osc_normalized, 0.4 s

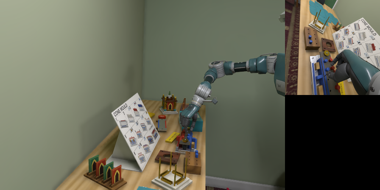R 566 -24 107, 0 0 -100, 82 58 0, 11, tips 15 28 124, 15 65 125, 6 44 75, -10 40 66, -21 39 59. Base. Camera 878 1292 617, -4 -97 -24, -100 3 3

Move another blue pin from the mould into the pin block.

[-0.007, -0.002, -0.060, 0.000, 0.000, 0.000, 0.78, 0.000, 0.000, 0.000, 0.000, 0.000, 0.000, 0.000, 0.000, 0.000, 0.000, 0.000, 0.000, 0.000, 0.000, 0.000, 0.000, 0.000, 0.000]
